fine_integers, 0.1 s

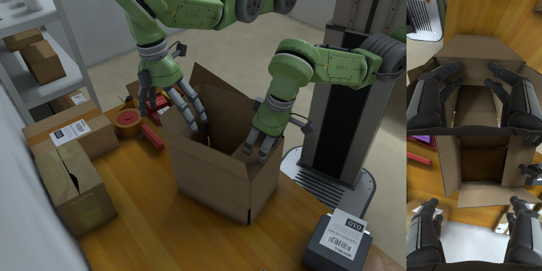R 673 -211 1072, -1 11 -99, -8 99 11, 126, tips 18 -74 146, 18 74 147, -18 75 147, -18 -74 147. L 554 -40 963, 2 -20 -98, 100 7 1, 45, tips 19 31 146, 18 -30 146, -18 -29 146, -18 29 146. Base. Camera 1058 218 1536, -55 -48 -69, -61 79 -7
67337,-21077,107153,1183,-31308,-1729,12610,1808,-7418,14646,1842,7429,14651,-1842,7453,14679,-1842,-7411,14695,55443,-3964,96251,20398,21767,-2007,4498,1855,3107,14620,1842,-2992,14557,-1842,-2916,14640,-1842,2879,14614,0,0,0

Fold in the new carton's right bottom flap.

67732,-23048,105659,1190,-31257,-2131,12610,1802,-7428,14642,1842,7384,14649,-1842,7420,14701,-1842,-7383,14713,55376,-4069,95322,20326,21769,-2140,2601,1857,2244,14467,1842,-1933,14405,-1842,-1889,14378,-1842,1851,14353,4,2,1
